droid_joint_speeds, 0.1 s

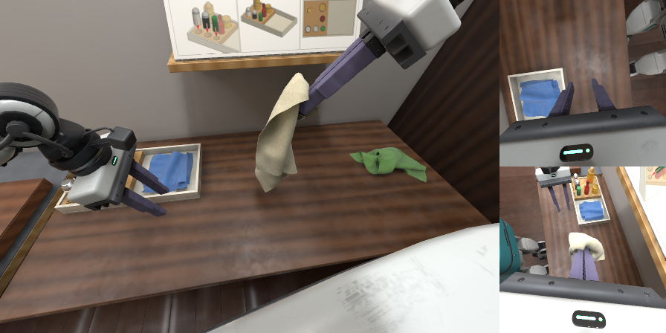R joints 123 75 -87 120 122 -81 -7, 384 -208 1140, 28 49 -82, 86 -50 0, 2. L joints 74 42 -66 114 -92 91 -31, 419 102 932, 3 -27 -96, -98 17 -8, 45. Torso joints 335. Base. Head -19 49. Camera 144 -25 1302, 62 -21 -75, -32 -95 0

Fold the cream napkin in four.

[0.00, 0.00, 0.00, 0.00, 0.00, 0.00, 0.00, 1.00, -0.06, 0.05, 0.03, 0.03, 0.01, -0.09, -0.08, 0.65, 0.000, 0.000, 0.000, 0.00, 0.00, 0.00]
